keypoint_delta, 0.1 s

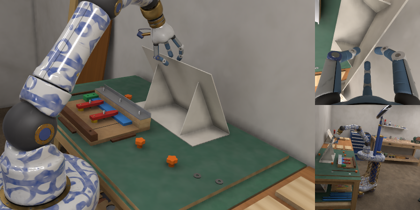R 78 314 1196, 42 87 28, 71 -50 50, 40, tips 0 -28 147, 24 14 147, -25 14 146. Base. Camera 593, 3 39 92, 100 -8 0

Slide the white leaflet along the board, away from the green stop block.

R504508503497503498504498502t500500500i499500500m500500500 B500500500
